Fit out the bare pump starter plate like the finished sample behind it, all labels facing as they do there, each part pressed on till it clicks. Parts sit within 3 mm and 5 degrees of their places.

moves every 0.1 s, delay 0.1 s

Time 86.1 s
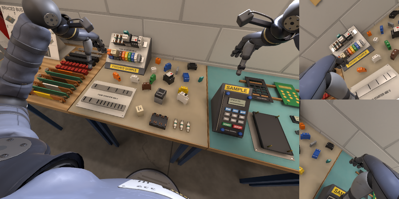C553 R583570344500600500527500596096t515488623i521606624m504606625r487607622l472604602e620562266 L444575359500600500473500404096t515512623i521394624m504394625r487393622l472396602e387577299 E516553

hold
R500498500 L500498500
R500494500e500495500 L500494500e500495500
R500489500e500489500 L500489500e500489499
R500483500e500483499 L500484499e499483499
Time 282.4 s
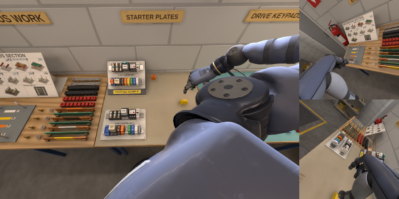C557 R553618333500600500400500496042t516508624i515585626m506543574r490540566l479539559e613521288 L358573247500600500570500428096t515512623i521394624m504394625r487393622l472396602e382576168 E456557

R499500496
hold
hold
hold
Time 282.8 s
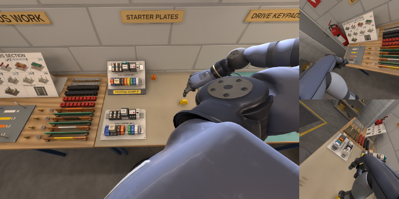C557 R552618329500600500400500496042t516508624i515585626m506543574r490540566l479539559e613520285 L358573247500600500570500428096t515512623i521394624m504394625r487393622l472396602e382576168 E456557

hold
R499500500500498499500
R497501500500496498500
R496501500499493498500e496496514
R495501500499491497500e494495518
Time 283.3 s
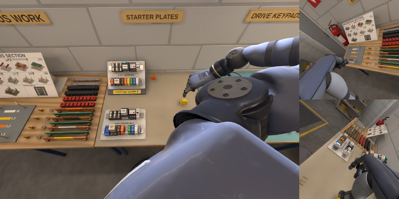C557 R551618329501600500400501493042t516508624i515585626m506543574r490540566l479539559e613520287 L358573247500600500570500428096t515512623i521394624m504394625r487393622l472396602e382576168 E456557

R493502500499489497500e493497521
R491503498498487496500e493499523
R489504498498485496500e491500527
R487505497497483496500e489502532
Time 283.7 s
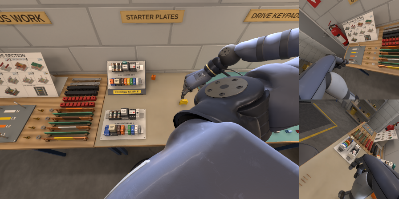C557 R548618329506600498403505477042t516508624i515585626m506543574r490540566l479539559e610518295 L358573247500600500570500428096t515512623i521394624m504394625r487393622l472396602e382576168 E456557

R486507496497482496500e488505533
R484508494497481497500e486508534
R482510492496480498500e485512535
R480511490495479498500e486517535
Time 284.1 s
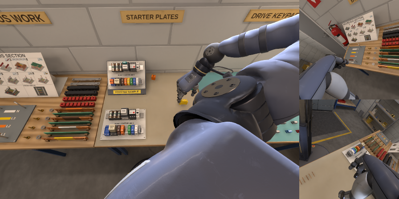C557 R543621327512599497412509452042t516508624i515585626m506543574r490540566l479539559e605520309 L358573247500600500570500428096t515512623i521394624m504394625r487393622l472396602e382576168 E456557

R479512488495479499500e485523534
R478514486495479501500e486527531
R478515484494480502500e485532529
R477515482494482503500e486536525
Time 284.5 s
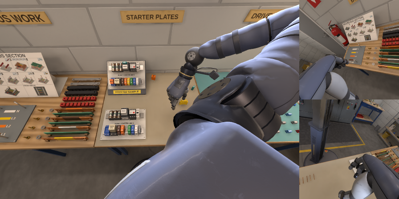C557 R534627322515599494431505427042t516508624i515585626m506543574r490540566l479539559e599530323 L358573247500600500570500428096t515512623i521394624m504394625r487393622l472396602e382576168 E456557

R476514482495484504500e489540519
R475513483496486506500e491545513
R475511485496490507500e494546507 Le500500501
R474508489497494507500e496545501
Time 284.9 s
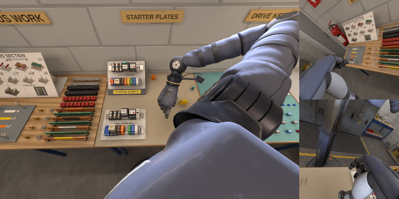C557 R524633314511599489451496413042t516508624i515585626m506543574r490540566l479539559e594547332 L358573247500600500570500428096t515512623i521394624m504394625r487393622l472396602e382576168 E456557

R475505494498498507500e499543495
R475501500499502508500e502539490
R479499505499506508500e505537484
R482497510500509508500e507535480
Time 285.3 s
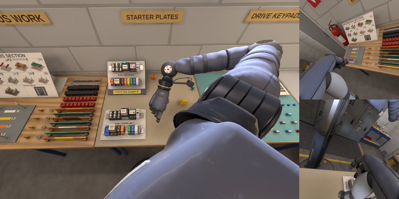C557 R513635311501599486456488411042t516508624i515585626m506543574r490540566l479539559e593565330 L358573247500600500570500428096t515512623i521394624m504394625r487393622l472396602e382576168 E456557

R486495514501512507500e507531478
R492495517501513505500e508529475
R499496519500515504500e509525472
R505497521500516503500e510522470
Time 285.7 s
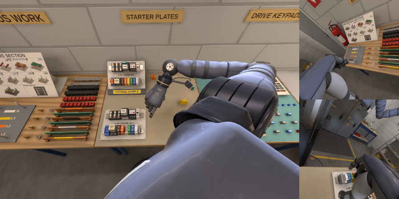C557 R506633317489599487444483419042t516508624i515585626m506543574r490540566l479539559e596579321 L358573247500600500570500428096t515512623i521394624m504394625r487393622l472396602e382576168 E456557

R512498522501517502500e511519468
R519498523501517500500e511516467
R525499522501518499500e511512466
R530499520501518498500e511508466
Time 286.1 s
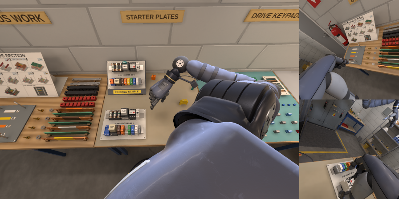C557 R511632326483598491426481435042t516508624i515585626m506543574r490540566l479539559e600587307 L358573247500600500570500428096t515512623i521394624m504394625r487393622l472396602e382576168 E456557

R534500518501518497500e511505466
R537500516500517496500e510502468
R539500514500517495500e509500469
R539500512501516495500e508498471
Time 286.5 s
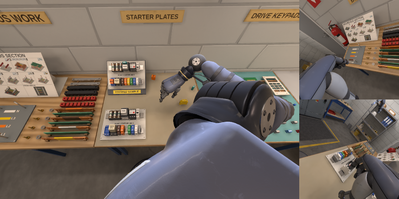C557 R525632334485599495411484457042t516508624i515585626m506543574r490540566l479539559e605590293 L358573247500600500570500428096t515512623i521394624m504394625r487393622l472396602e382576168 E456557

R539499508501515494500e507497472
R538498506500513494500
R535498504500512495500
R532497502500511495500
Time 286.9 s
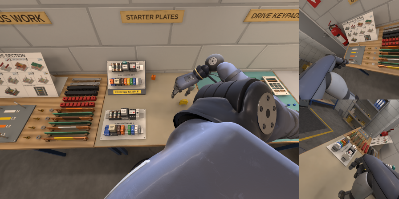C557 R542632338492600499403492478042t516508624i515585626m506543574r490540566l479539559e608589281 L358573247500600500570500428096t515512623i521394624m504394625r487393622l472396602e382576168 E456557

R528497501500509495500
R524497501500507496500
R518498500500506497500
R513498500500504498500
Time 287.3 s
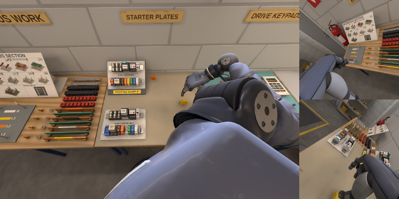C557 R554631339498600500400498492042t516508624i515585626m506543574r490540566l479539559e609587273 L358573247500600500570500428096t515512623i521394624m504394625r487393622l472396602e382576168 E456557

R507499500500502499500
R503500500
hold
hold
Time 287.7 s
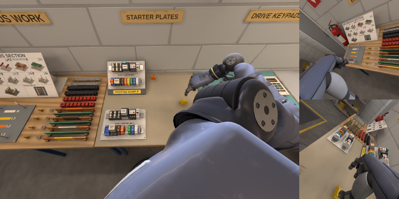C557 R558630339500600500400500496042t516508624i515585626m506543574r490540566l479539559e610587271 L358573247500600500570500428096t515512623i521394624m504394625r487393622l472396602e382576168 E456557

R500506503e495509501
R500513507e489520503
R500525513e482530507
R499535518501500499500e482527511
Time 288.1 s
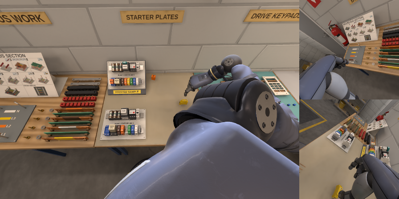C557 R558634341500600500400499496042t516508624i515585626m506543574r490540566l479539559e608590272 L358573247500600500570500428096t515512623i521394624m504394625r487393622l472396602e382576168 E456557

R499540520
R500541520
R500539518
R500535515
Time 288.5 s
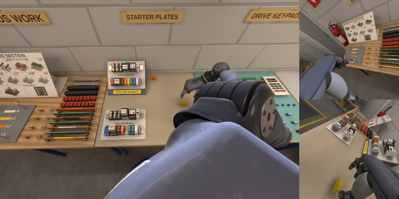C557 R558651349500600500400500496042t516508624i515585626m506543574r490540566l479539559e601599277 L358573247500600500570500428096t515512623i521394624m504394625r487393622l472396602e382576168 E456557

R500527511
R500519506
R500510502
hold
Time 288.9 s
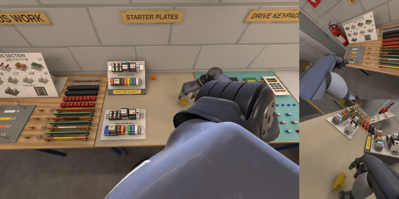C557 R558662353500600500400500496042t516508624i515585626m506543574r490540566l479539559e598603282 L358573247500600500570500428096t515512623i521394624m504394625r487393622l472396602e382576168 E456557

R500500500
hold
R500501500
R500509500
R500518500499500501500
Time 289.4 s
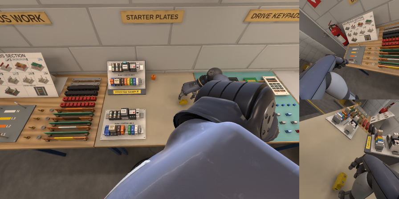C557 R558662353500600501400500496042t516508624i515585626m506543574r490540566l479539559e598603282 L358573247500600500570500428096t515512623i521394624m504394625r487393622l472396602e382576168 E456557

R500520500
R500518500t500505500i500497500
R500514500i500496500
R500509500t500505500i500496500
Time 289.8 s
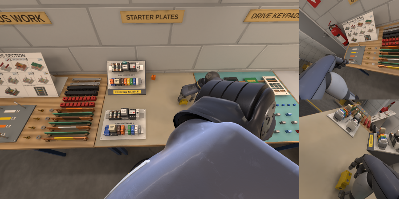C557 R558670353500600499400500496041t516508624i515585626m506543574r490540566l479539559e595605283 L358573247500600500570500428096t515512623i521394624m504394625r487393622l472396602e382576168 E456557

R500505500t500504500i500496500
Rt500504500i500496500
Ri500495500
Rt500504500i500500499
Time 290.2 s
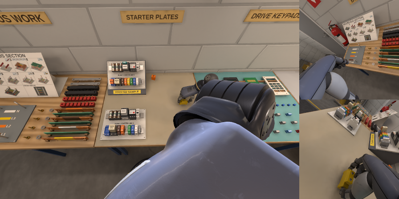C557 R558673353500600500400499496033t515514624i515580626m506543574r490540566l479539559e594606284 L358573247500600500570500428096t515512623i521394624m504394625r487393622l472396602e382576168 E456557

Rt500505500i500495499
Rt500512499i501488499m500500497r500500497l500500498
Rt501516497i502481497l501500497
R499495500m500500497r500500497
R497487502500501500500t501518497i502482497m500500497r500500497l501501498
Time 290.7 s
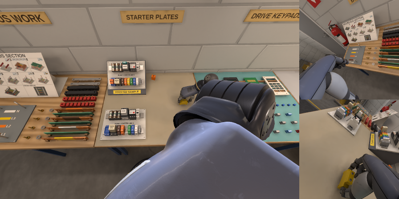C557 R558673353500600500400500496030t515516624i515578625m506544571r490540563l479539557e594606283 L358573247500600500570500428096t515512623i521394624m504394625r487393622l472396602e382576168 E456557

R487475509500504500500m500500497l500500498
R475466516500507500500m500500497r500500497l500500498
R464467522501509500500m500500497r500500497l500500498
R457475524500511500500
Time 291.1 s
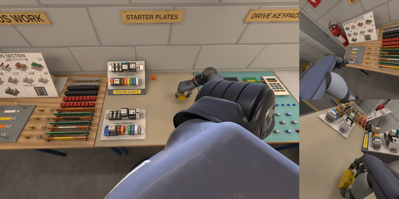C557 R551662358500600500400500503030t515516624i516577625m506544568r491540560l479540555e595605285 L358573247500600500570500428096t515512623i521394624m504394625r487393622l472396602e382576168 E456557

R453483525500513500500i501482497m500500497r499501497l500501498
R452488524500514500500
R451491521500515500500
R449491518501516500500t502518497m500501498r500501499l500501499
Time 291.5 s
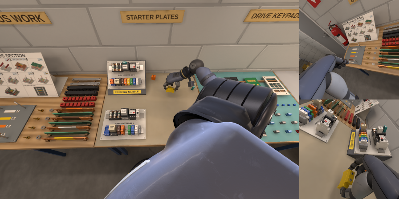C557 R531655368500600499402500522030t515516624i515577625m506544565r490541557l478541552e590608294 L358573247500600500570500428096t515512623i521394624m504394625r487393622l472396602e382576168 E456557

R447492515501517501500
R447492511501518501500e467518511
R448493505500519501500r500502499
R450492500500519500500
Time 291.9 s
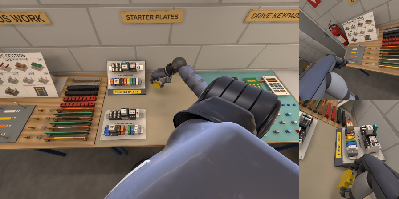C557 R509652374500600500411500546030t516516624i515577625m506545563r490542556l478542551e578614301 L358573247500600500570500428096t515512623i521394624m504394625r487393622l472396602e382576168 E456557

R454492493500519500500
R457492487501519500500
R461493481501520500500
R464493475500520500500e461519480
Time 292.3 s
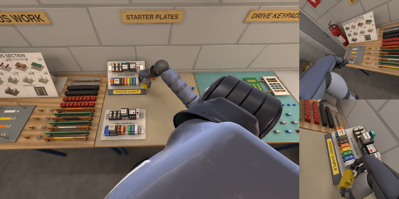C557 R489648370500600500427500568030t516516624i515577625m506545563r490543556l478542551e563621301 L358573247500600500570500428096t515512623i521394624m504394625r487393622l472396602e382576168 E456557

R467493468500519500500
R470492463500519500500
R474492457500519500500e480508480
R478493453500518500500e493503491
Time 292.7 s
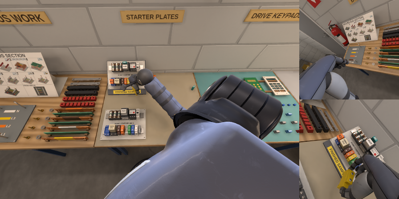C557 R476645356500600500449500586030t516516624i515577625m506545563r490543556l478542551e548628291 L358573247500600500570500428096t515512623i521394624m504394625r487393622l472396602e382576168 E456557

R483494450500518499500e497501495
R486495448500517500500e494501493
R488496447500516500500e494501496
R491500446499514500500e492502492
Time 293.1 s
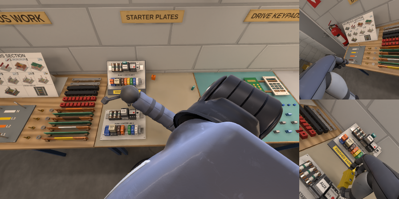C557 R468643335500600501473499596030t516516624i515577625m506545563r490543556l478542551e544629287 L358573247500600500570500428096t515512623i521394624m504394625r487393622l472396602e382576168 E456557

R493506446499513500500e490504479
R495512447499512500500e491505467
R497521455499511499500t500519497e497503466
R499528465500508499500e503501472
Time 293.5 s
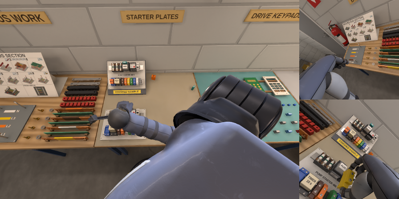C557 R466646312499600500491499600030t516516624i515577625m506545563r490543556l478542551e542630279 L358573247500600500570500428096t515512623i521394624m504394625r487393622l472396602e382576168 E456557

R500528479500504500500e506500482
R500522491499502500500e506500491
R500513498
hold
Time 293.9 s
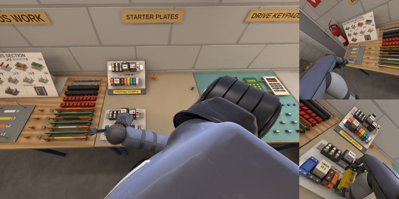C557 R465656305500600500498500600030t515516624i515577625m506545563r490543556l478542551e543631270 L358573247500600500570500428096t515512623i521394624m504394625r487393622l472396602e382576168 E456557

hold
hold
R501510499501500502500
R502520499501500504500
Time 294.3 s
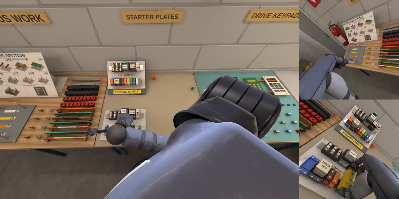C557 R465657304500600500498500600030t515516624i515577625m506545563r490543556l478542551e543631270 L358573247500600500570500428096t515512623i521394624m504394625r487393622l472396602e382576168 E456557

R502525499
R501523500
R500518500
R500512500
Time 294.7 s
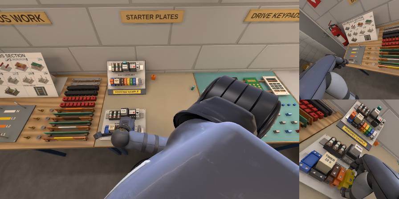C557 R465667304497600501498499600030t515516624i515577625m506545563r490543556l478542551e547630269 L358573247500600500570500428096t515512623i521394624m504394625r487393622l472396602e382576168 E456557

R500508500e502500508
R501507501e503500511
R501505501e502500508
R501504500e501500502
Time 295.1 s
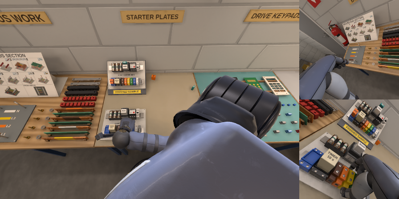C557 R465670304496600501498499600030t515516624i515577625m506545563r490543556l478542551e548630271 L358573247500600500570500428096t515512623i521394624m504394625r487393622l472396602e382576168 E456557

hold
hold
R501506500t502522496i502478496
R502509500t503533491i504468491
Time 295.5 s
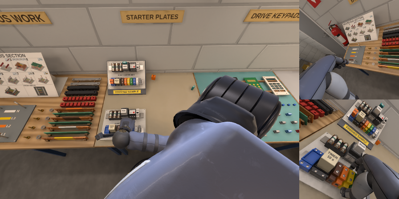C557 R465670304496600501498499600030t515516624i515578625m506545563r490543556l478542551e548630272 L358573247500600500570500428096t515512623i521394624m504394625r487393622l472396602e382576168 E456557

R502512500t503534490i504466490e503499504
R503514500t504535490i505465490e504499508
R503514501t503535490i504465489
hold
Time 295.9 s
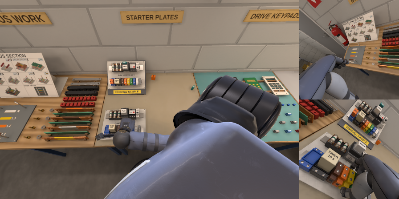C557 R465671305496600502498498600029t515517624i516577625m506545563r490543556l478542551e548630274 L358573247500600500570500428096t515512623i521394624m504394625r487393622l472396602e382576169 E456557

R502513501499499498500
hold
hold
R503507500t503527494i505473494
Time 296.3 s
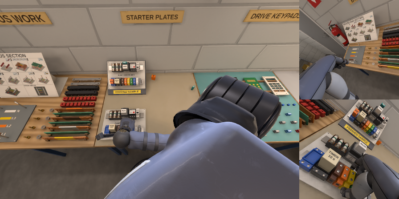C557 R465671305496600501497499600029t514517624i513577625m506545563r490543556l478542551e549630275 L358573247500600500570500428096t515512623i521394624m504394625r487393622l472396602e382576169 E456557

R502501500t501509499i502491499
R501500500500501499500t500499500i500501500
R501498500t499498500i499502500
R501492499t499498500i499503500
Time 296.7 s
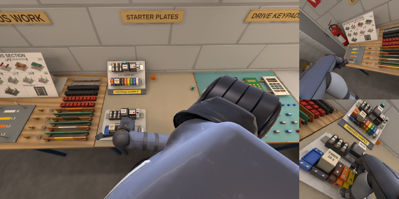C557 R465670304497600501498499600032t515514624i514578625m506545563r490543556l478542551e549630274 L358573247500600500570500428096t515512623i521394624m504394625r487393622l472396602e382576168 E456557

R501483500t499497500i499504500
R503469502t500495500i500505500m500499505r500498504l500499501
R509459506500502500500t500497500i501503500m500498507r500499503l501497503e498500505
R522466515500504500500t501499500m500499509r500498507l501498505e508499509
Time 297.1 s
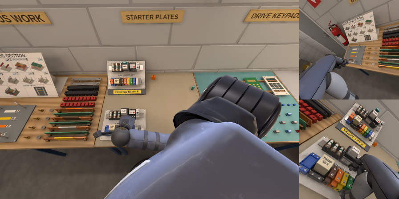C557 R466661305497600501498499600038t514510624i513583625m506544565r490542558l478541552e548630274 L358573247500600500570500428096t515512623i521394624m504394625r487393622l472396602e382576168 E456557

R534480524500507499500t501506500i502495500m500500507r500498508l501499507e521496510
R542492529500508499500t501512500i501488500e529493508
R543498530500508500500t501509500i501492500m500501501r500500502l500500502e532491507
R543501530500508499500t500501500i500498500m500500501r500500501l500500501e533490506
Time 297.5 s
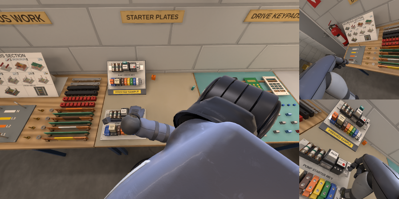C557 R481653315497600501508499600027t515517624i515576625m506543574r490540566l479539559e555629277 L358573247500600500570500428096t515512623i521394624m504394625r487393622l472396602e382576168 E456557

R543501530500509499500t500502500i500497500e532489506
R542501530500509499500m500500501e532487505
R542501530500508500500t500504500e531486505
R543500530500508500500t500508499i500492499m500500499r500500499l500500499e529485504
